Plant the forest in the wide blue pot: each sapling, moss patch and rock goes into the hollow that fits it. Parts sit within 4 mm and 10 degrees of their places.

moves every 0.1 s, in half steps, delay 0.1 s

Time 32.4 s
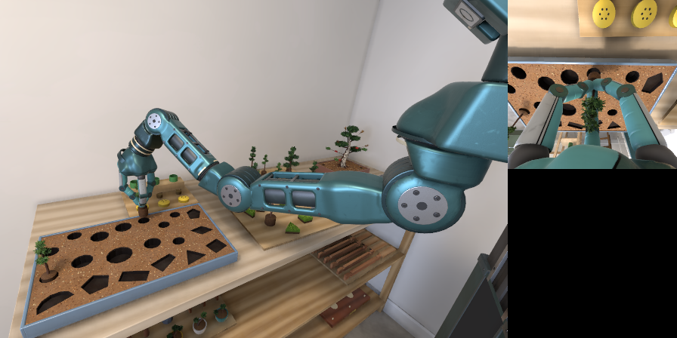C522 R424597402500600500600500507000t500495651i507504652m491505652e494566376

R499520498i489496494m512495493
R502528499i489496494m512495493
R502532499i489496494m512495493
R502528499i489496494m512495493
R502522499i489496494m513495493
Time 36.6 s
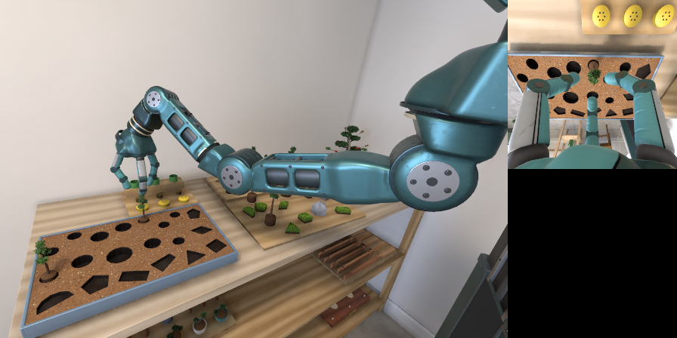C522 R424582401500600500600500507046t500468653i527516653m473516653e494555376

R535462501500494500500
R537476500
R529482502500496500500
R516492500
hold
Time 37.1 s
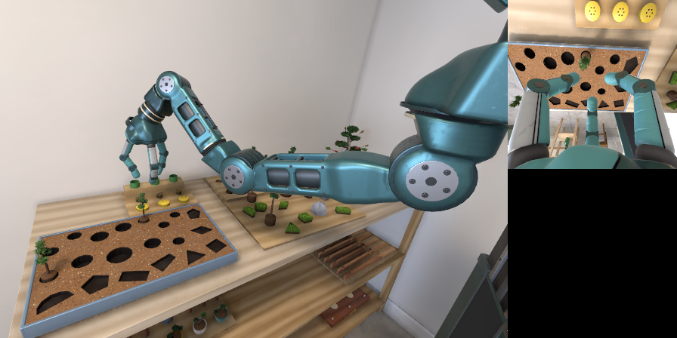C522 R431574402500600500599500511046t500468653i527516653m473516653e495556378

R499500498
hold
R500498500
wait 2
R500498500
hold
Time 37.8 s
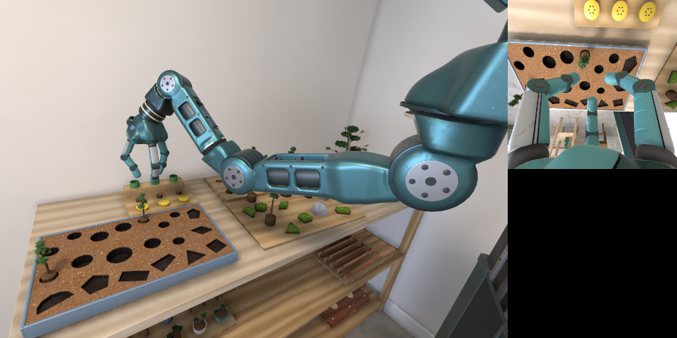C522 R431574401500600500599500511046t500468653i527516653m473516653e495556378

hold
hold
B500500496
B500500485
B500500468
R502500503 B500500451
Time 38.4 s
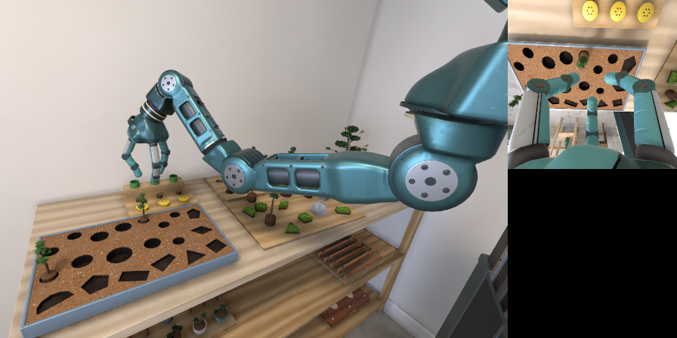C522 R432574403500600500600500510046t500468653i527516653m473516653e496556379

R503500505 B500500438
R503500505 B500500430
R502500503 B500500426
B500500428
B500500433
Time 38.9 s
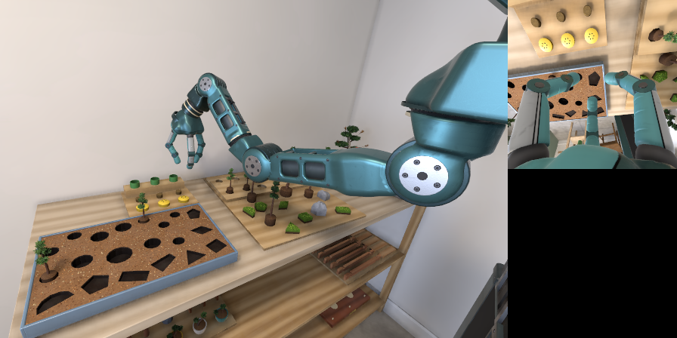C522 R452574435500600500599500488046t500468653i527516653m473516653e509556397

B500500444
R499498499 B500500456
R497498497 B500500473
B498500489
R496500495 B491500500
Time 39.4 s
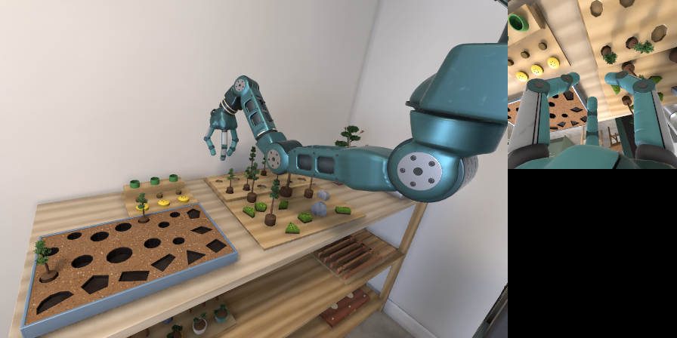C522 R474574457500600500595500470046t500468653i527516653m473516653e523556410

B478500502
B463500501
B451500500
B442500500
B436500500
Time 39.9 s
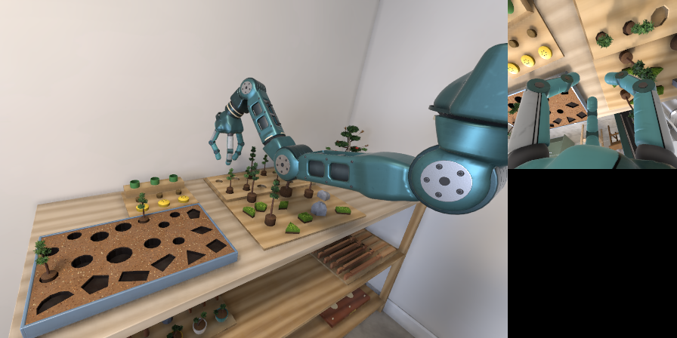C522 R481574446500600500595500470046t500468653i527516653m473516653e530556399

B434500500
B436500499
B442500499
B450500499
B462500500
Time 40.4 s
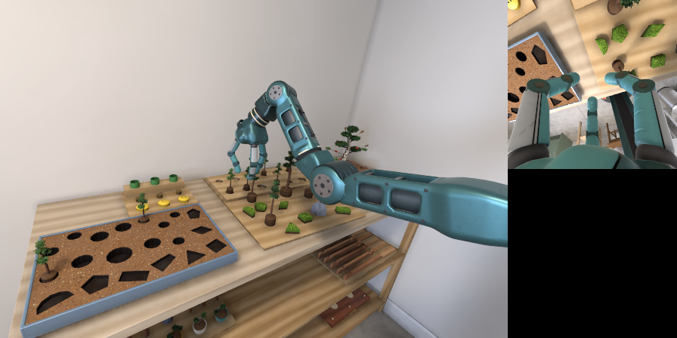C522 R500573419500600500595500470046t500468653i527516653m473516653e549556372

B475500500
B489500501
R495506506 B498500509
B501500523
R496502502 B501500541
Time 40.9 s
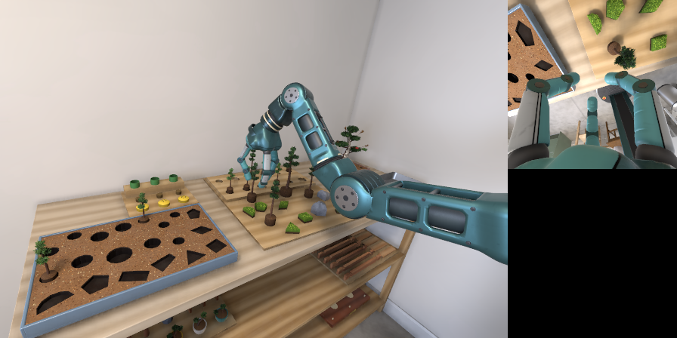C522 R506574409500600500595500470046t500468653i527516653m473516653e555556362

R497498495 B500500555
B500500566
R497500494 B499500572
R499500499 B500500574
B500500571
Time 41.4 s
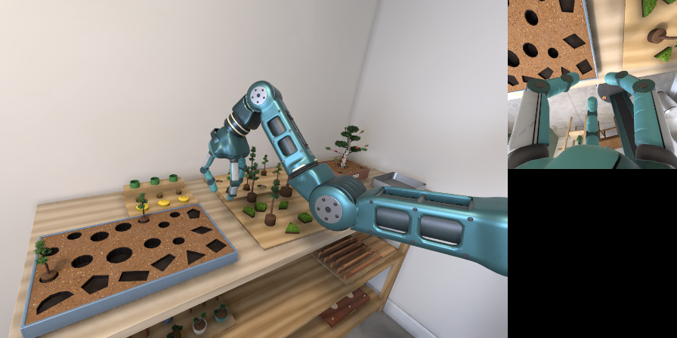C522 R482574385500600500599500489046t500468653i527516653m473516653e540556349

B500500564
B500500553
B500500538
R502500503 B500500521
R501500506
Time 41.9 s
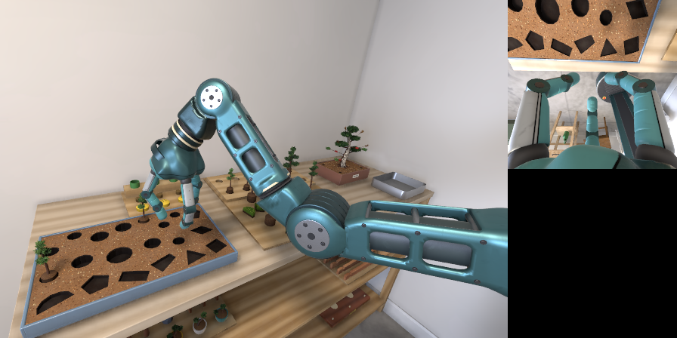C522 R463574354500600501599500510046t500468653i527516653m473516653e527556331

R504500507
hold
hold
hold
hold
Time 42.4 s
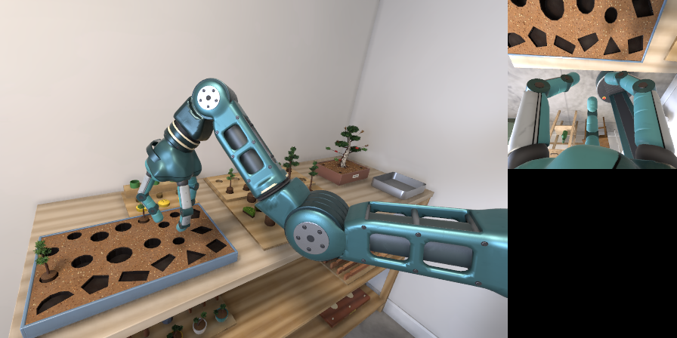C522 R463574354500600500599500511046t500468653i527516653m473516653e527556330

B507500500
B519500500
B533500501
B545500501
B555500501
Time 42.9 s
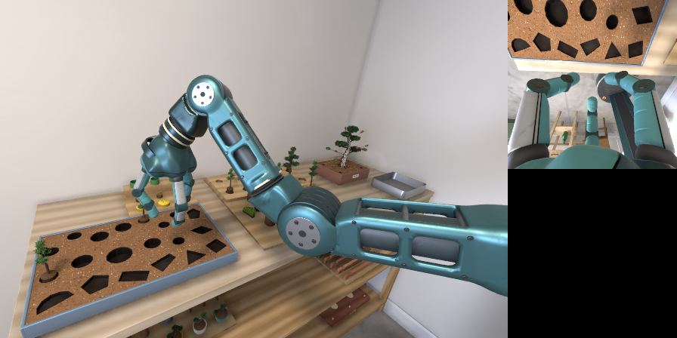C522 R458573356499600501599501512046t500468653i527516653m473516653e521556334

B563500500
B567500500
B567500500
B564500501
B558500501
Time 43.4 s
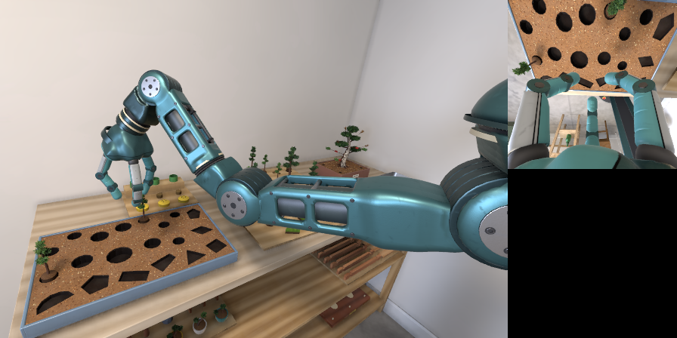C522 R430574373500600500599500512046t500468653i527516653m473516653e494556350

B550500500
B539500500
B526500500
B512500500
hold
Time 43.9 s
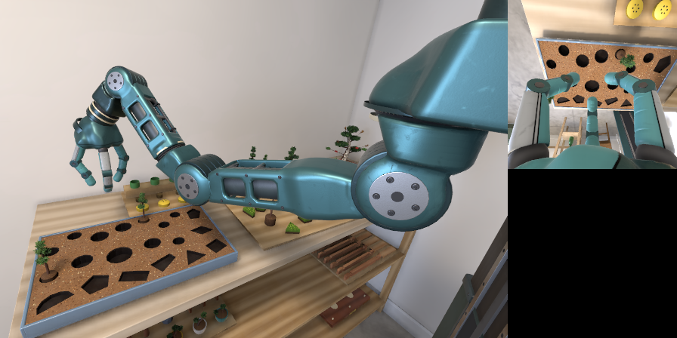C522 R410574386500600500599500512046t500468653i527516653m473516653e474556363

hold
hold
hold
hold
E493501
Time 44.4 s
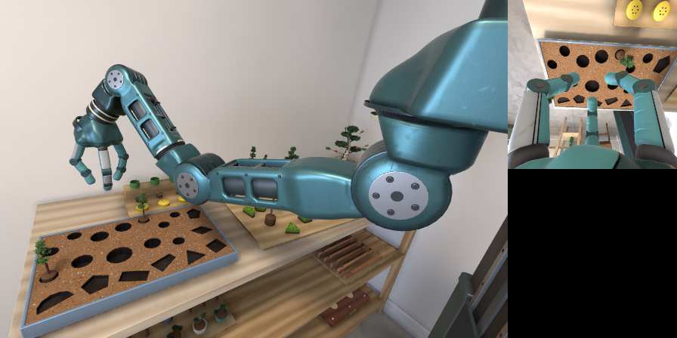C522 R410574386500600500599500512046t500468653i527516653m473516653e474556363

E471502
E442504
E420506
E418506
E439505
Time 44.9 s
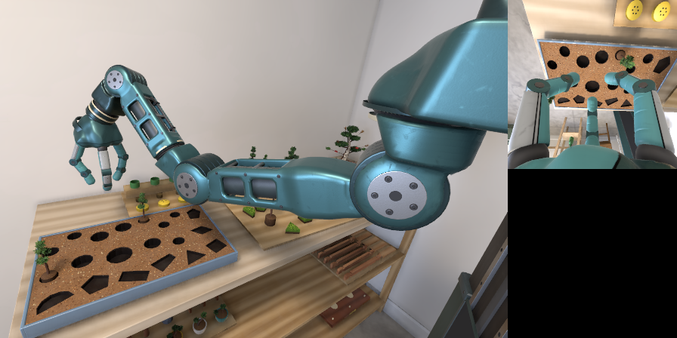C522 R410574386500600500599500512046t500468653i527516653m473516653e474556363

hold
hold
hold
hold
hold
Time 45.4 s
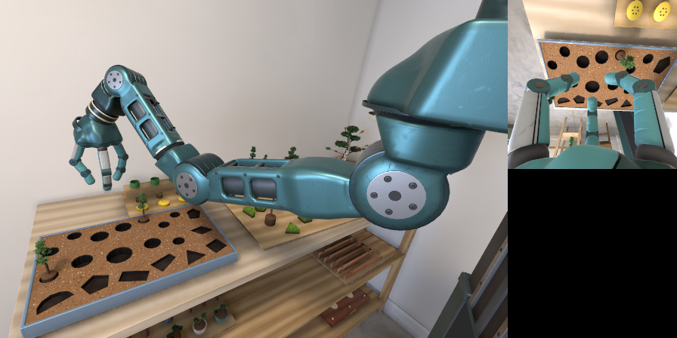C522 R410574386500600500599500512046t500468653i527516653m473516653e474556363

hold
R510500510
R521502525
R536504545502498501500
R549506560
R563506574502498501500
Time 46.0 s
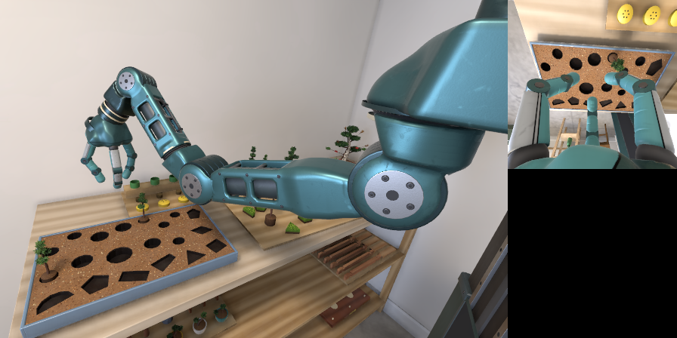C522 R415574392499600501599501513046t500468653i527516653m473516653e476557366

R571506583503498500500
R576508587503496500500
R576508587
R578508588502496501500
R575508589
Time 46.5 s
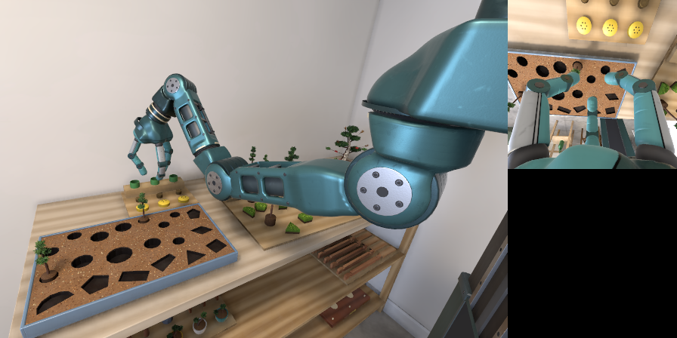C522 R434576413499600503599501515046t500468653i527516653m473516653e487561378

R578508588503498503500
R576508587504498501500
R577508586504498501500
R577508586503496503500
R579508587
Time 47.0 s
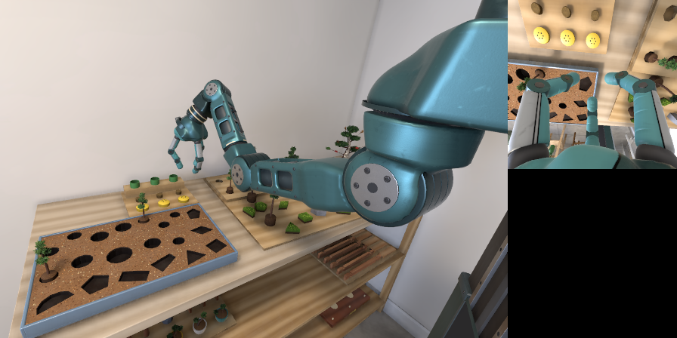C522 R454578435497600505598502517046t500468653i527516653m473516653e500561390

R577510586503498503500
R579512584504498501500
R578514581506498502500
R569518571
R559520561503498503500
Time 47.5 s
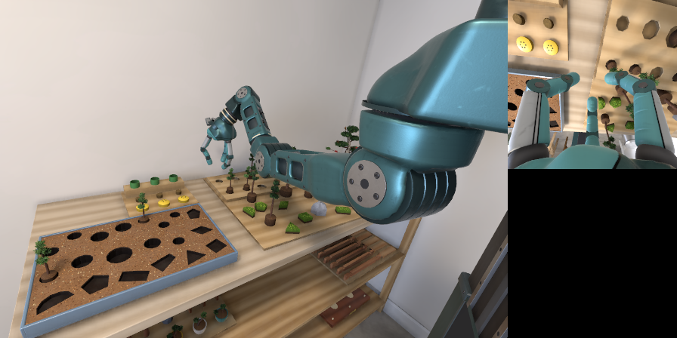C522 R474581457494600508598504520046t500468653i527516653m473516653e515556400

R544520544503498503500
R530516529
R514510514
R505502504
hold
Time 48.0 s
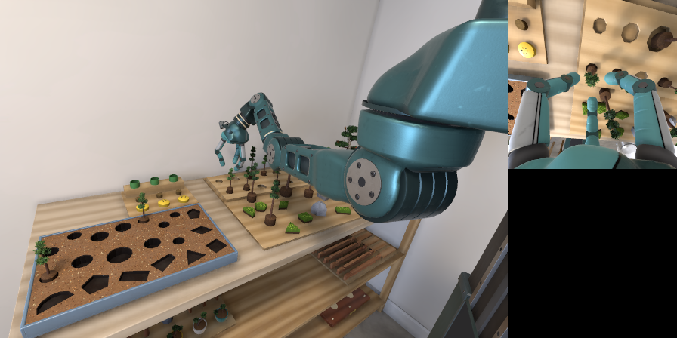C522 R482585465493599509598505521046t500468653i527516653m473516653e522552404

hold
hold
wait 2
R498502499
hold
hold
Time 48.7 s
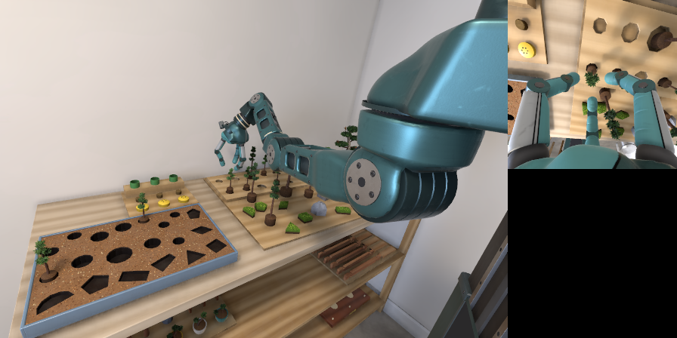C522 R482586465493599510598505521046t500468653i527516653m473516653e522552404

hold
R501512498
R504526498503500500500
R504548498
R501562498t500504500i497499500m503498500
R500572500t500509500i493496500m508496500
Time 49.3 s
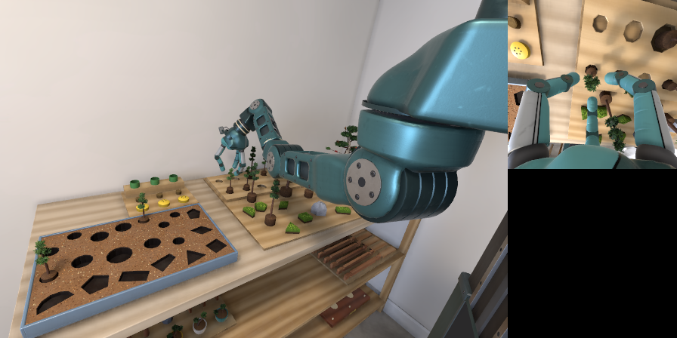C522 R483592464493599511598504521046t500469653i527516653m473516653e522556403

R500570500t500513500i489494500m511494500
R500556500t500513500i489494500m511494500
R500538500t500503499i497498499m504498499
R500520500t500507497i492496496m508495496
Rt500501500i499499500m501499500
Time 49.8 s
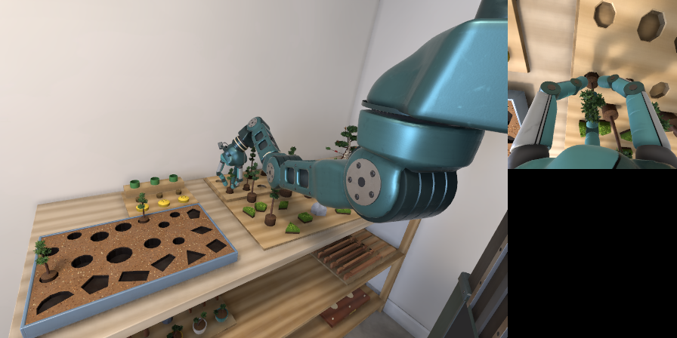C522 R483606465493599511598504521020t500482652i516509652m484509652e523563400

Rt500505499i496497499m504497499
Rt500499501i502501502m498501502
Rt500504501i498499501m503498501
Rt500503501i498499501
Rt500504500i496498500m504498500
Rt500506500i496497500m505497500
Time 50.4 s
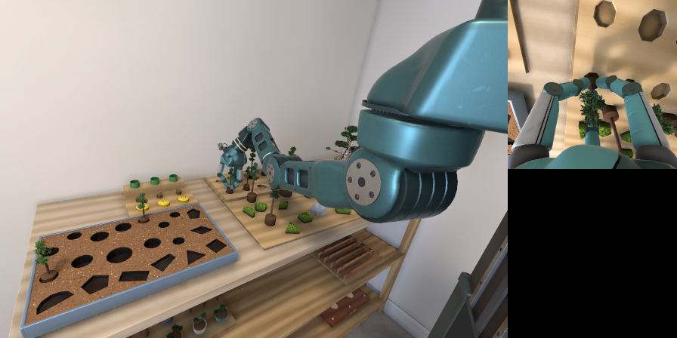C522 R483607465493599511598504521011t500488653i513508653m488507653e523564400

Ri496498500m505497500
Rt500505500i496498500m505497500
Rt500501499i499499499m502499499
Rt500504498i495497497m505497497
Rt500507496i491495494m509495494
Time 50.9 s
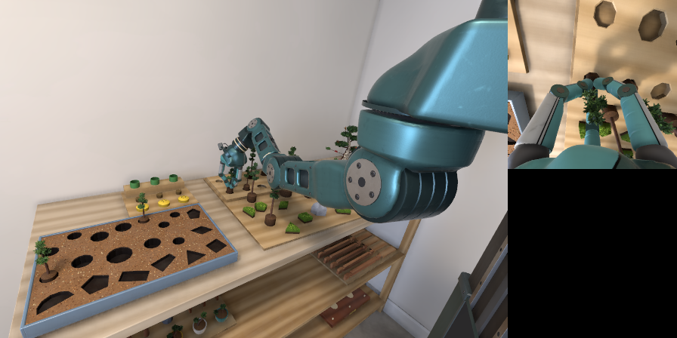C522 R483607465493599511598504521002t500492653i510506653m492505653e523564400

Rt500510495i488493493m512493492
Rt500509495
Rm511494493
hold
Rt500507496
R500496500
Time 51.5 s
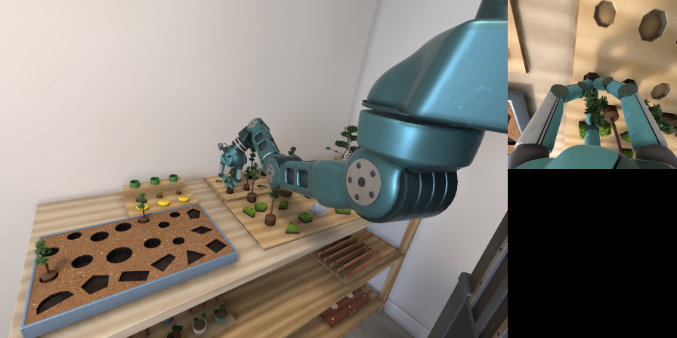C522 R483607465493599511598504521000t500494652i509505652m493504652e523564400

R500484500
R498468499
R494452495
R483446489498498499500
R465452477497496497500
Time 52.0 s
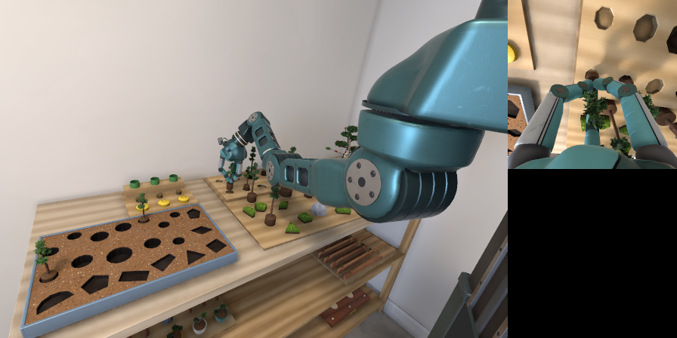C522 R482600464493599511598504521000t500494652i509505652m493504652e523562401

R445464463496494499500
R423478448496492499500
R411484438497490497500
R405488433495490496500
R404488431497490497500
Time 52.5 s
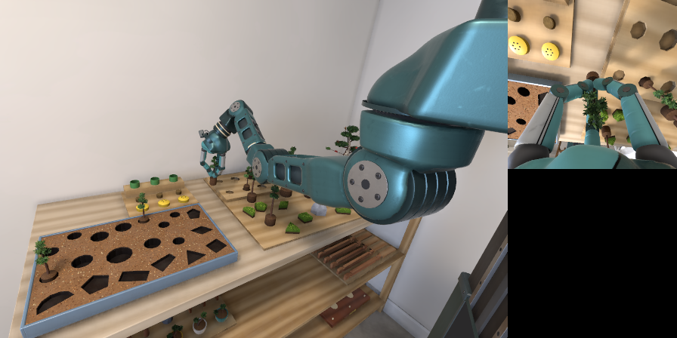C522 R465592453495600507596503527000t500494652i509505652m493504652e513559398

R404488431497490500500
R407492430497490500500
R407492427498490499500
R408494426498490499500
R409494424500492500500
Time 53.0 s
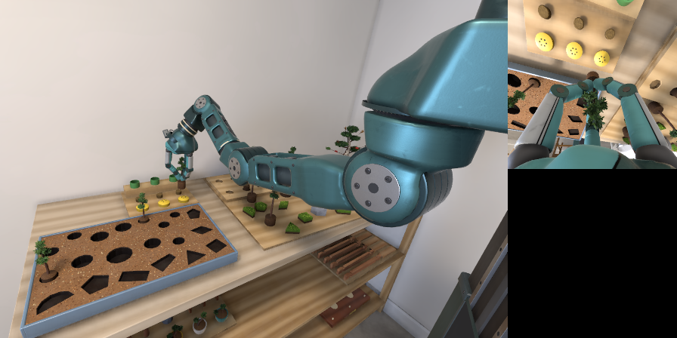C522 R440590435496600505593502535000t500494652i509505652m493504652e498557390

R409494424499492502500m511495494
R412494421499490502500
R417494418500490500500
R421498413502492501500m511495493
R425502408500492503500m511495493
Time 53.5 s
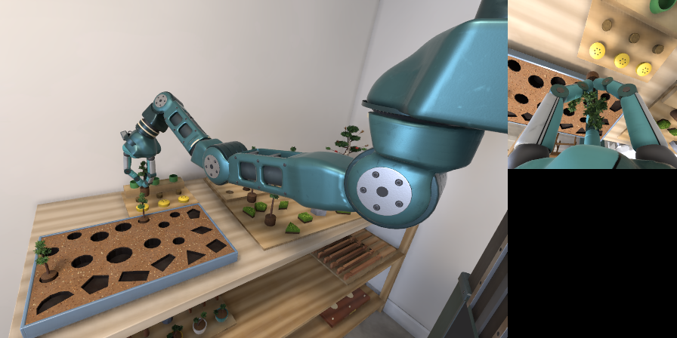C522 R418589415495600504590502543000t500494652i509505652m493504652e485553380

R431508403499490502500m511495493
R437508400500490500500m511495494
R442512399502492501500m511495494
R446514398500492503500m511495494
R448518396500492503500m511495494
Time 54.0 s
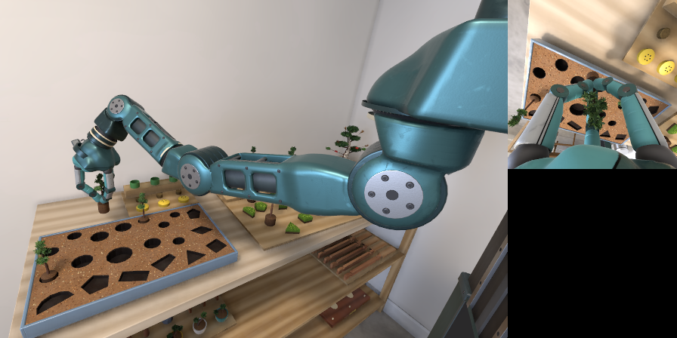C522 R401591390494600504587503549000t500494652i509505652m493504652e475553367

R451518399500490503500m511495494
R457520406m511495494
R464518420502494501500m511495493
R474516440502494501500m511495493
R481512459m511495493
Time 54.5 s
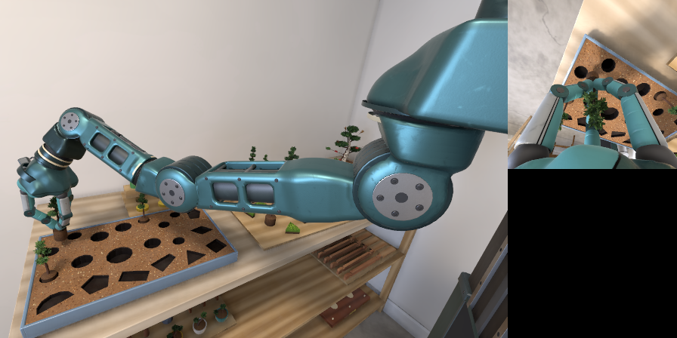C522 R389596366493600505583503555000t500494652i509505652m493504652e469555353

R492506481i488493493m511496494
R498502493499500502500m511496494
Rm511496494
Rm511496494
Rm511496494
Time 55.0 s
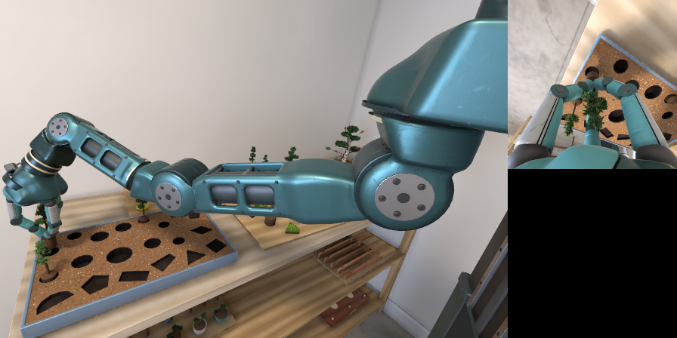C522 R388597363492600504583504556000t500494652i509505652m493504652e468555350

Rm511496494
R499506502m511496494
R497516500m511496494
R496526502m511496494
R497532500m511496494
R499532502t501507496m511496494
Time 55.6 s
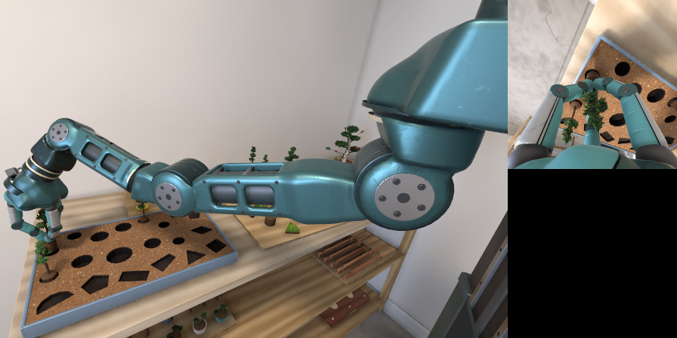C522 R387601363492600504583504556000t500494652i509505652m493504652e468555350

R500530500t501507496m511496494
R500520500t501507496m511496494
Rm511496494
Rm511496494
Rm511496494
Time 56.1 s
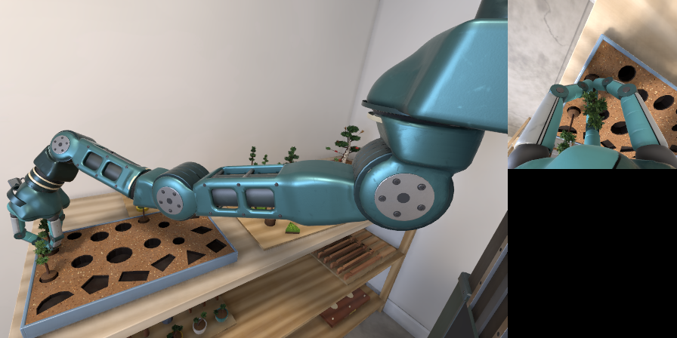C522 R387606363492600504583505556000t500494652i509505652m493504652e469557350

Rm511496494
R500500500t500504498i494496496m506498497
R500502500t500500501i499500500m501500500
Rt500499500i501500500m499500500
Rt500498500i501501500m499501500
Rt500498499i502501499m498501499
Rt500497499i502501499m498501499
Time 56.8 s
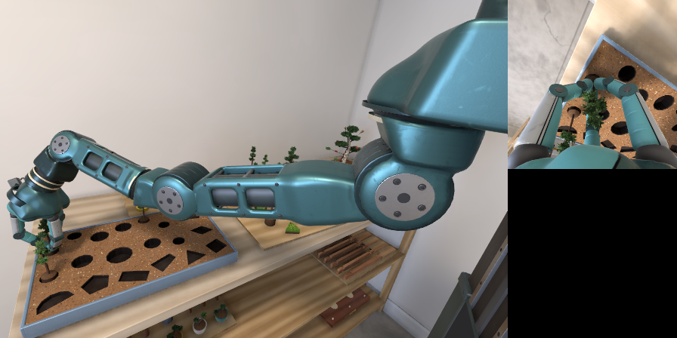C522 R387606363492600504583505556003t500491652i510506652m491505653e469557350

Rt500491500i507504500m493504500
Rt500486501i512507501m488507501
Rt500482501i515509501m485509501
Rt500486500m487508500
hold
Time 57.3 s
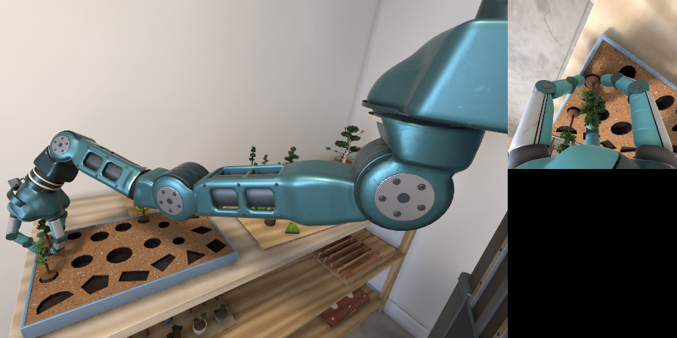C522 R387606363492600504583505556034t500475653i523513653m479512653e469557350

Rt500496500
hold
R500498500
R500496500
R500490500
R500486500
